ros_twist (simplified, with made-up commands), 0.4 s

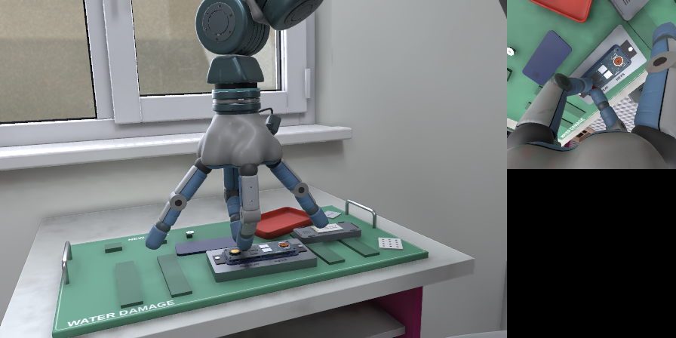R 400 246 54, 0 0 -100, -99 -17 0, 4, tips 0 -11 157, 112 0 148, 0 12 157, -112 0 148. Camera -116 274 246, 98 -9 -20, -10 -99 -3

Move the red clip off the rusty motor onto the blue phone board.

twist: {linear: {x: 0.000, y: 0.001, z: -0.011}, angular: {x: 0.00, y: 0.00, z: 0.00}}
gripper: {position: 0.000}
thumb: {thumb_x: 0.000, thumb_y: 0.000, thumb_z: 0.000}
index: {index_x: 0.004, index_y: 0.000, index_z: -0.003}
middle: {middle_x: 0.000, middle_y: 0.000, middle_z: 0.000}
ring: {ring_x: -0.013, ring_y: 0.000, ring_z: -0.010}
